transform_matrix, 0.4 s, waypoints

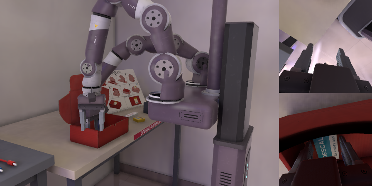R 461 106 33, 0 0 -100, 3 -100 0, 65. L 316 272 137, -1 0 -100, -87 -50 1, 58. Base. Camera -274 950 435, 49 -85 -18, -87 -50 2
right matrix: 1.000 0.029 -0.001 0.461 0.029 -1.000 -0.003 0.106 -0.001 0.003 -1.000 0.033; gripper: 0.065
left matrix: 0.501 -0.866 -0.006 0.316 -0.866 -0.501 -0.001 0.272 -0.002 0.005 -1.000 0.137; gripper: 0.058
base: 0.000 0.000 0.000

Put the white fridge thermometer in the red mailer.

right matrix: 0.990 0.144 -0.004 0.461 0.144 -0.990 -0.006 0.071 -0.005 0.006 -1.000 0.105
left matrix: 0.501 -0.866 -0.006 0.316 -0.866 -0.501 0.001 0.272 -0.004 0.005 -1.000 0.137
